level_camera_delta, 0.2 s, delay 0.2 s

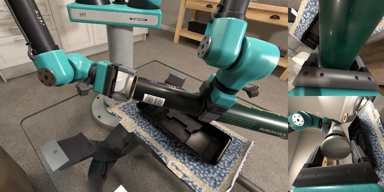R -29 261 368, 96 13 -25, -20 93 -31, 76. L 215 308 333, -15 97 16, -14 14 -98, 72. Camera 502, 4 63 77, 100 -7 0

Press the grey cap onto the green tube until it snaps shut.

R506499494500499501490 L500499500500500500490
